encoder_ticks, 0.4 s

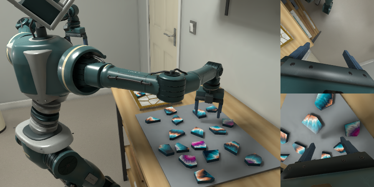R joints 81 77 -88 80 -89 81 -19, 439 -523 61, 2 4 -100, 37 -93 -3, 84. L joints 112 63 -86 121 -69 105 -106, 353 254 258, 0 0 -100, -23 97 0, 110. Torso joints 406. Base. Camera -420 -891 619, 67 59 -45, 65 -76 -4
2965,2928,1049,2963,1039,2973,1837,84,3326,2767,1068,3421,1265,3239,839,110,406,0,0,2048

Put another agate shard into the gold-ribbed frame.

2936,2971,1049,2899,1036,2959,1811,84,3326,2767,1068,3421,1265,3240,839,110,406,0,0,2048
